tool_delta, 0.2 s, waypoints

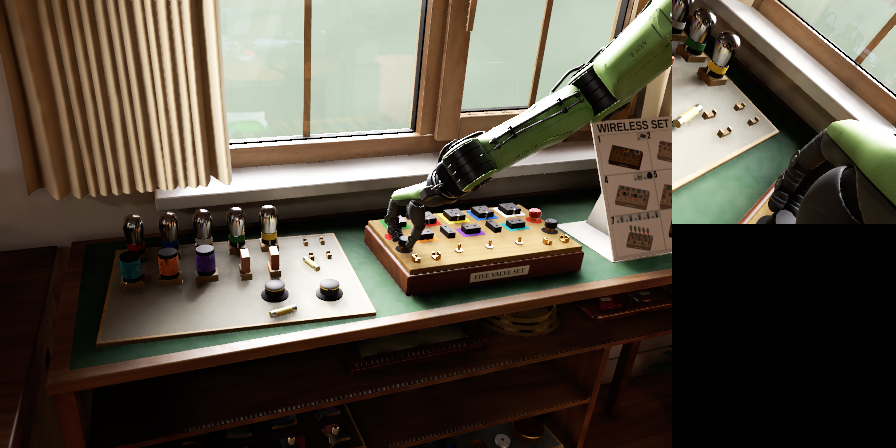R 145 488 983, -6 99 8, -56 -10 82, 17, tips 13 31 124, 23 60 124, 7 65 126, -10 40 61. Base. Camera 569, 1 43 91, 100 -3 0

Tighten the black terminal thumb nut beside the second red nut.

R500501499500497526485t506526489i498493497m499484494r500500498 B500500500
